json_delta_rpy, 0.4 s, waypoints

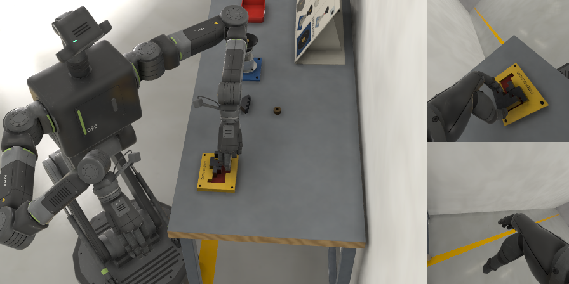R 511 -156 244, 0 0 -100, 100 0 0, 96, tips 15 -12 123, 21 106 124, 4 106 125, -13 107 122, -28 104 102. L 335 277 61, -5 5 -100, -72 69 7, 42, tips 15 -15 124, 24 -65 126, 6 -80 125, -10 -43 56, -22 -42 51. Base. Camera 1375 -462 1552, -56 37 -74, 62 78 -7

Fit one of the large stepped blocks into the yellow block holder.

{"right": {"position": {"x": 0.1, "y": -0.1, "z": -0.1}}, "left": {"position": {"x": -0.9, "y": -0.4, "z": -7.3}, "rotation": {"roll": -0.1, "pitch": 0.2, "yaw": 0.2}, "grip": 0.29, "thumb": {"thumb_x": 2.3, "thumb_y": -30.2, "thumb_z": -7.0}, "index": {"index_x": -2.0, "index_y": 14.3, "index_z": -4.3}, "middle": {"middle_x": 0.1, "middle_y": 15.5, "middle_z": -4.3}, "ring": {"ring_x": -0.3, "ring_y": 0.6, "ring_z": -0.4}, "little": {"little_x": 0.4, "little_y": 0.0, "little_z": -0.2}}, "base": {"forward": -0.1, "left": 0.1, "turn_left": 0.0}}
